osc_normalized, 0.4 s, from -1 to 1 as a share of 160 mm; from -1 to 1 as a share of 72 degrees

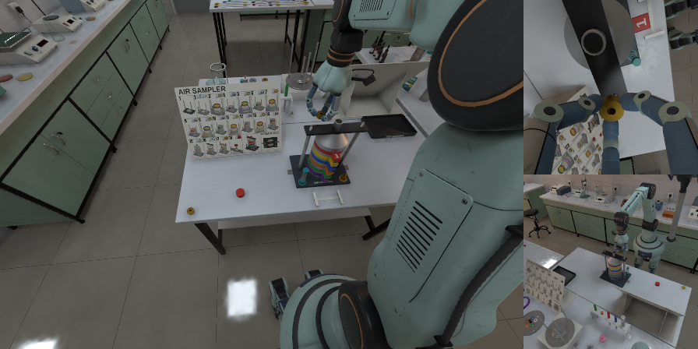R 471 -83 310, 1 1 -100, -58 81 0, 20, tips 0 -17 147, 17 9 146, -16 9 146. Base. Head -12 56. Camera 42 195 679, 55 -12 -83, -21 -98 0

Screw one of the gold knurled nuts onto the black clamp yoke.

[-0.079, -0.576, 0.029, 0.004, -0.001, 0.086, 0.93, 0.000, 0.000, 0.000, 0.000, 0.000, 0.000, 0.000, 0.000, 0.000, 0.000, 0.000, 0.000, 0.000, 0.000]
